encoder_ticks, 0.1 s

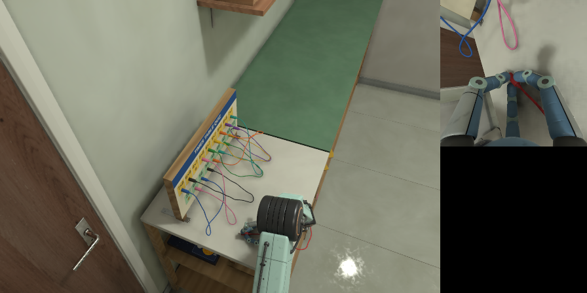R joints 83 47 103 66 69 28, 191 -439 14, 73 24 -64, -61 -20 -77, 10, tips 0 -15 147, 12 1 145, -11 2 143. Torso joints 193. Base. Camera -64 139 1198, 34 -59 -73, -89 -45 -6
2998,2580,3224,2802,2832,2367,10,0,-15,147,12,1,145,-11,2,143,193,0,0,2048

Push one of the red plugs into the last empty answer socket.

2998,2580,3224,2802,2832,2367,0,0,-15,147,-3,0,137,4,0,136,193,0,0,2048
